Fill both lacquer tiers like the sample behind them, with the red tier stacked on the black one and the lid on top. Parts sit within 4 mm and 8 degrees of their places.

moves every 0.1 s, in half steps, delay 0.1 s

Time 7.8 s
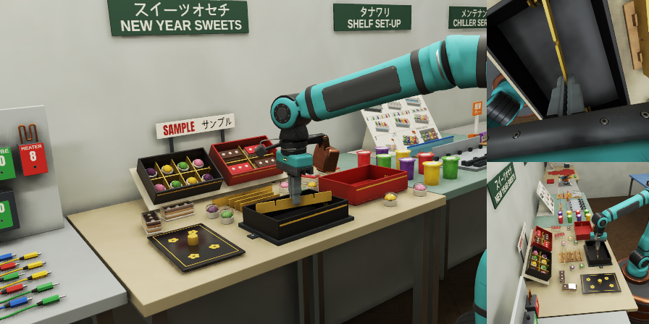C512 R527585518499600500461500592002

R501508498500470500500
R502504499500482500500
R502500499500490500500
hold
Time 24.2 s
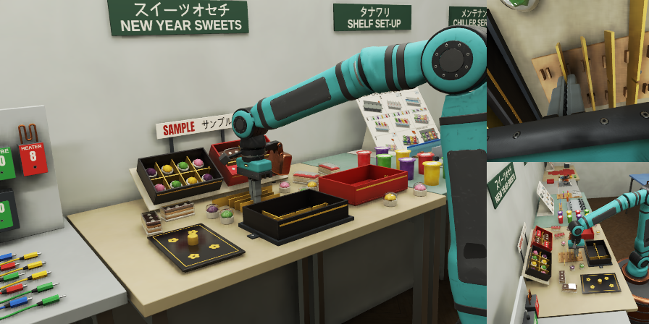C512 R502592548500600500446500584002

R504404495500496500500
R511406484500484500500
R524422470500468500500
R541452448500446500500
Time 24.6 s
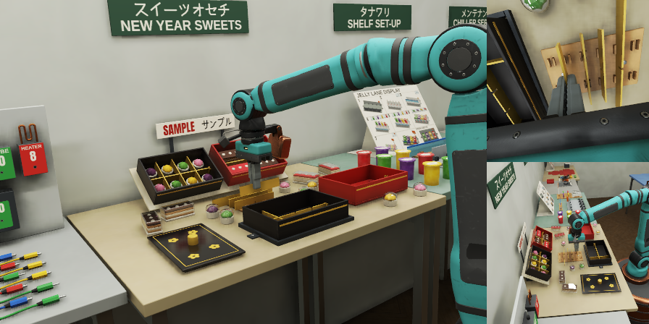C512 R503580547500600500442500582002

R555474427500424500500
R566490413500408500500
R572496407500400500500
R572496405500396500500
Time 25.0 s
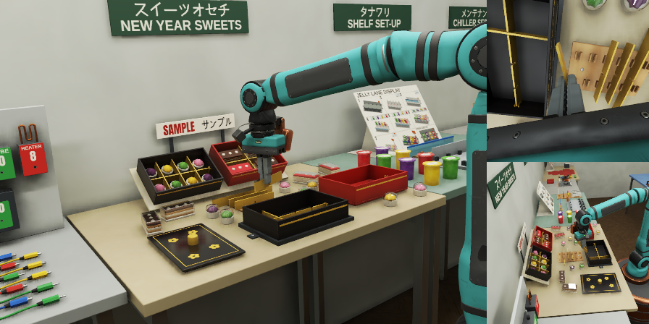C512 R512576535500600500412500547002

R572498405500396500500
R570502406500398500500
R568510414500406500500
R554520431500424500500
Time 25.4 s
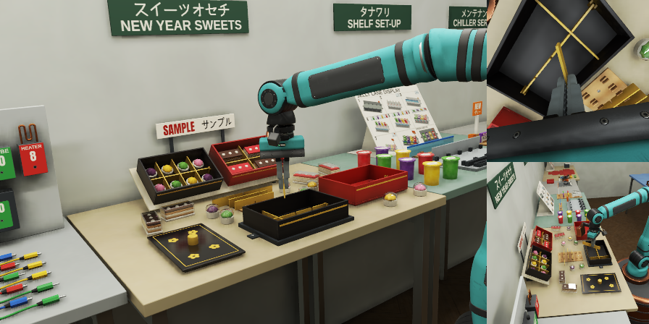C512 R523576520500600501400500493002

R540526449498444499500
R523522471498468499500
R511512484
hold
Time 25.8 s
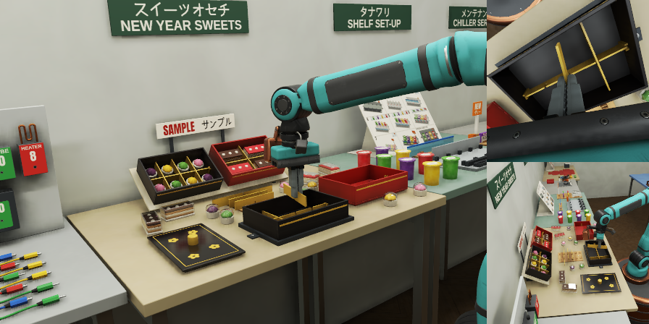C512 R528580514500600500405500469002

hold
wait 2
R500502500
R500508500500498500500
R502512501
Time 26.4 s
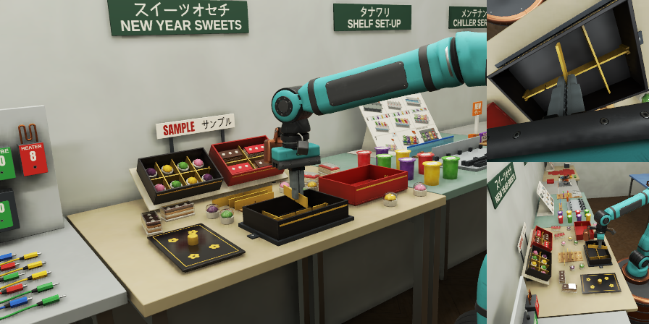C512 R528580514500600500405500468002

R502514499500492500500
R504514499499484502500
R504514499499476502500
R504514501500470500500
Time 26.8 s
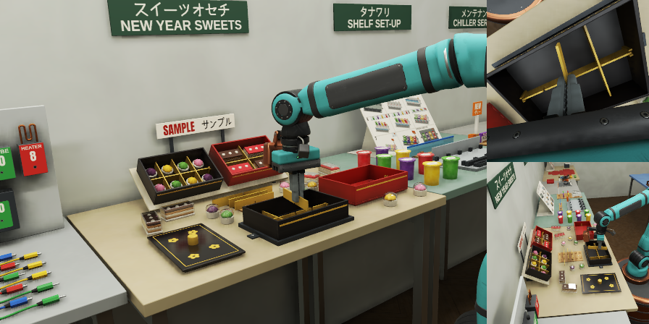C512 R528583514500600500407500464002

R504512501500470500500
R504512501500472500500
R504512499500480500500
R502512499500486500500
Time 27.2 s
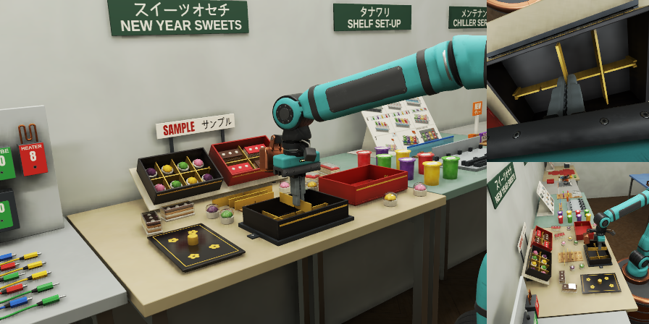C512 R529585514500600500413500451002

R502514499
R501514498
R502514499
R501514498
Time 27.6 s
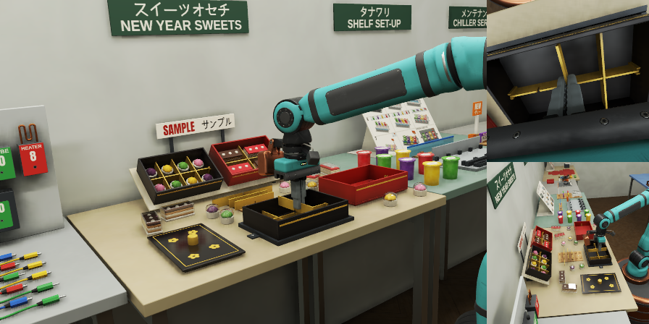C512 R529587514500600499416500446002

R501514498
R501514498
R502514499
R502512499
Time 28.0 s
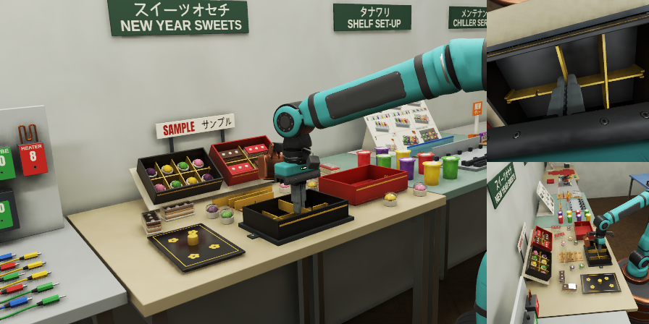C512 R529590514500600499416500446002

R502514499
R501514498
R501514498
R501512498
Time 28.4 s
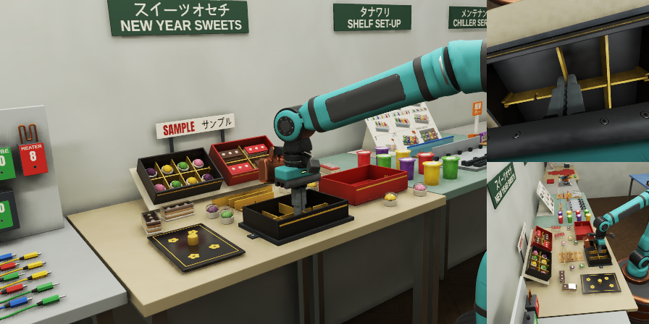C512 R529592514500600499416500446002

R501508498
hold
hold
hold
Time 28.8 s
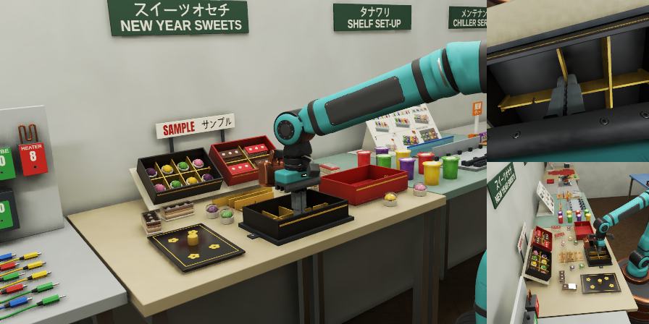C512 R529594514500600500416500446002

hold
hold
R501500498
hold
hold
R501500498500500500518
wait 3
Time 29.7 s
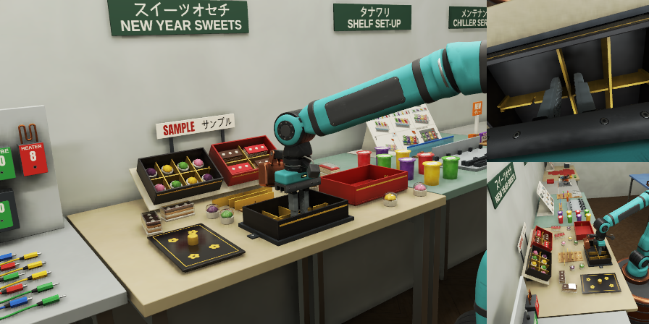C512 R529594514500600500416500446020

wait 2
R502480499
R502460499
R502426499
R500406500500502500500
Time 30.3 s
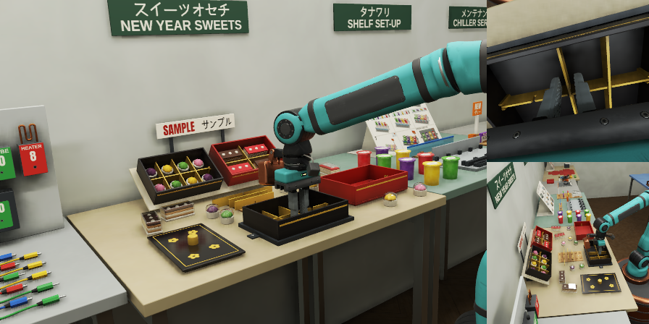C512 R529592514500600500416500446020

R493408508500510500500
R486428519500524500500
R469456541500546500500
R454478561500570500500
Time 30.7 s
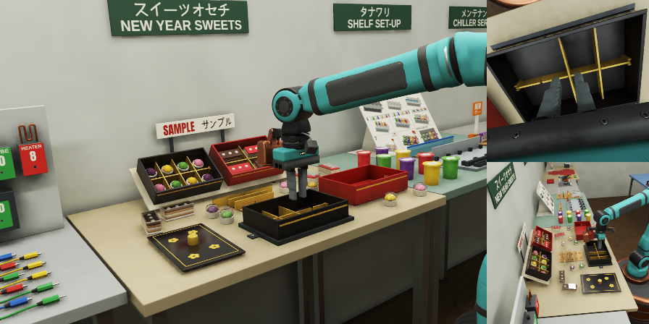C512 R528579515500600500414500449020

R439492578500588500500
R432498586500600500500
R431498590500604500500
R430498594502606501500
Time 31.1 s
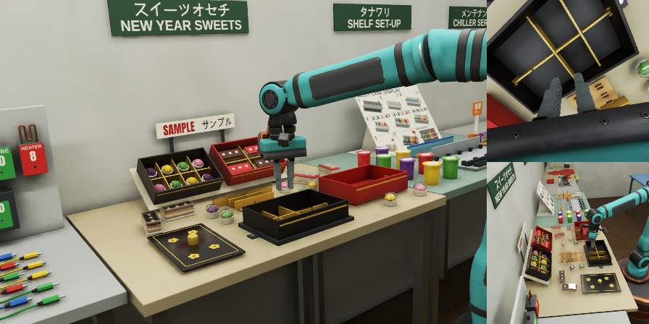C512 R520577526500600499401500489020

R430498594502606501500
R430502594502606501500
R431518590500604500500
R437536584500596500500
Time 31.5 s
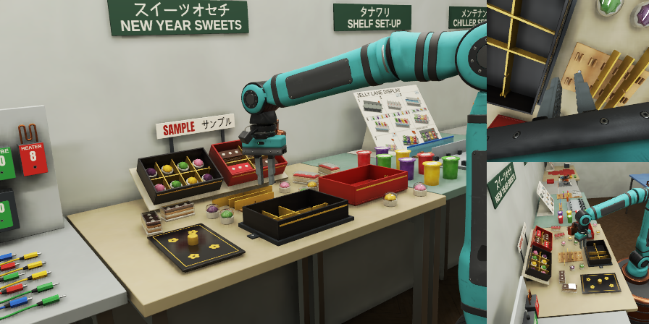C512 R507577543500600500414500551020

R451548567500578500500
R465546548500556500500
R481530528502532501500
R492514512502516501500
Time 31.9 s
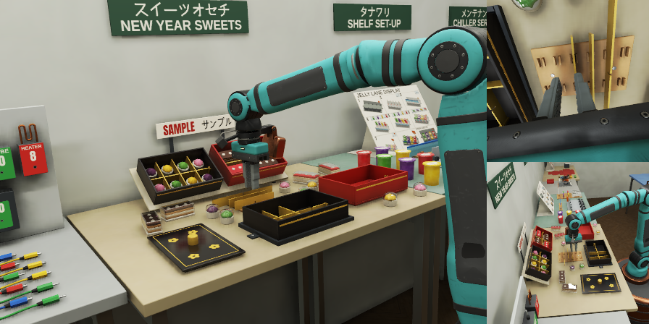C512 R499583553500600500440500580020

hold
hold
hold
hold
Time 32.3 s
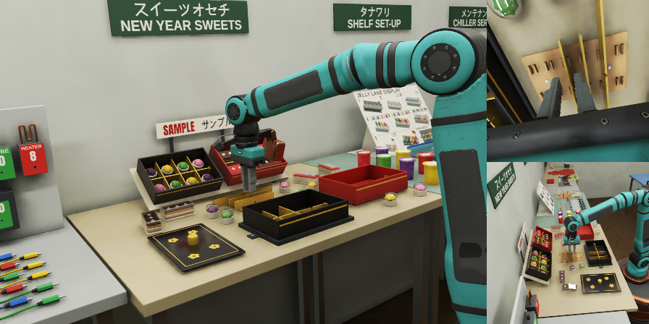C512 R498585555500600500446500584020

R501506498
R501514498
R501530498
R501542498
R501542496
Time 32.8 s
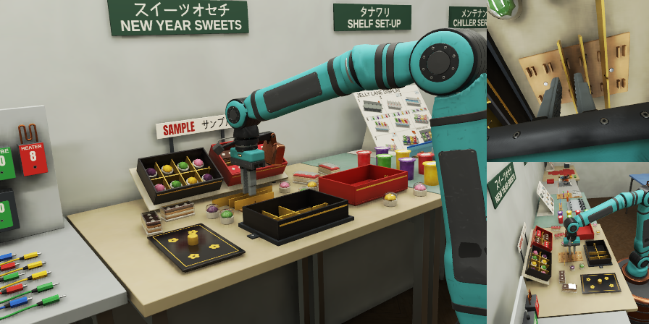C512 R498588555500600500446500584020

R503534497
R502518499
R502508499
hold
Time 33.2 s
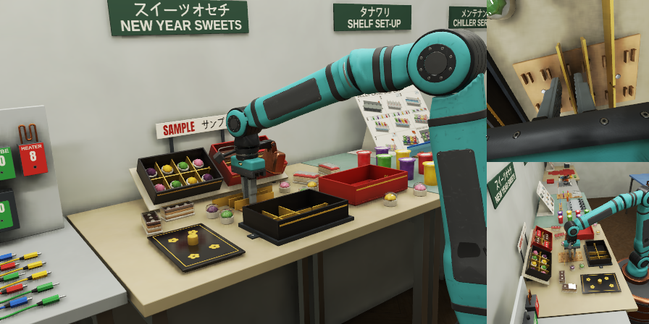C512 R498594554500600500446500584020

hold
hold
R502498499500500500480
hold
hold
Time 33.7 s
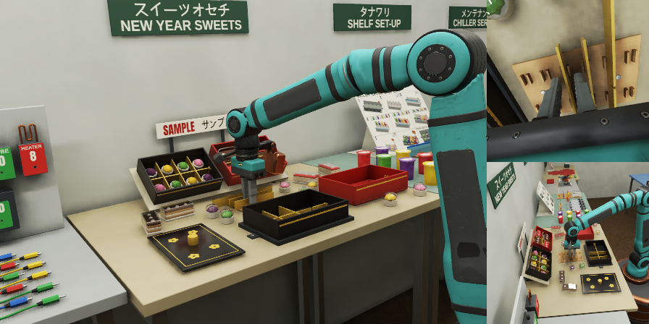C512 R498594554500600500446500584014

hold
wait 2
R502480499
R502460499
R502426499
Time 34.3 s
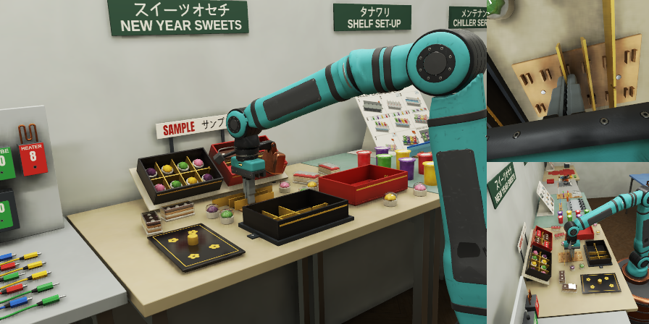C512 R498594554500600500446500584002

R506404495500496500500
R517404484500484500500
R536420471500468500500
R564450448500444500500
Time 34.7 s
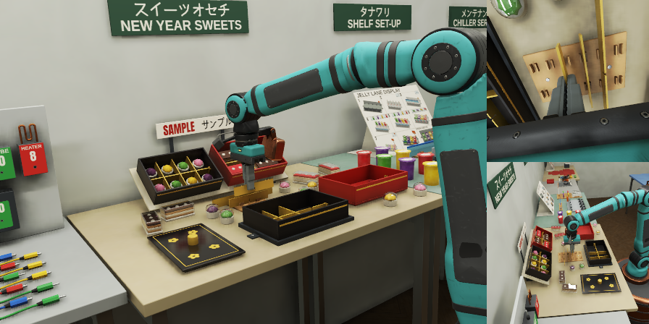C512 R499582554500600500444500583002

R587474432500424500500
R604488416500408500500
R612494411500400500500
R616498407500396500500
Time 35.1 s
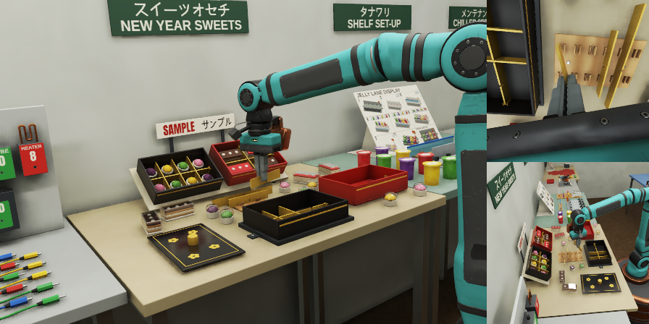C512 R512576543500600500415500553002

R617500408500394500500
R612504411500398500500
R604508416500406500500
R583518433500424500500
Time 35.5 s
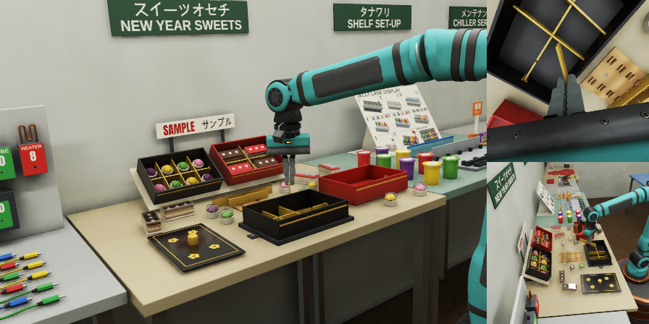C512 R530576529499600500400499499002

R561526451500444500500
R535524473
R519514487499484498500
hold
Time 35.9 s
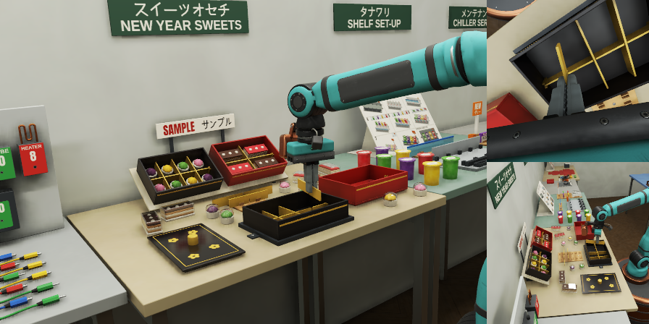C512 R539579522499600500404499470002

hold
R501498498500500500500
hold
R501500498
R501506498
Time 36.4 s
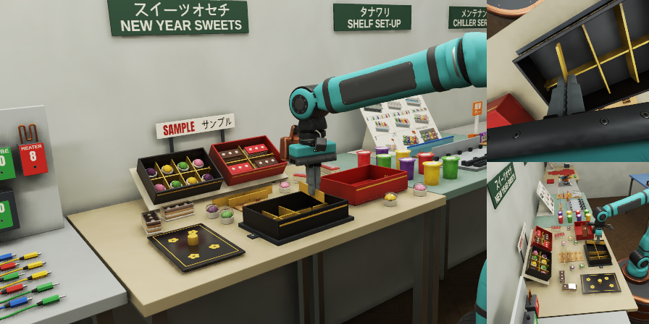C512 R539580522500600500405500468002

R501510498500498500500
R501512498500494500500
R502512499500486500500
R504512499502478501500
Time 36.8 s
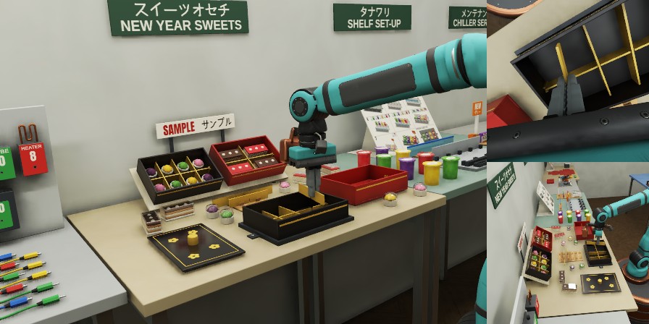C512 R539582521500600500406500467002

R504514499502474501500
R504514499500470500500
R504514499500472500500
R504514501500476500500
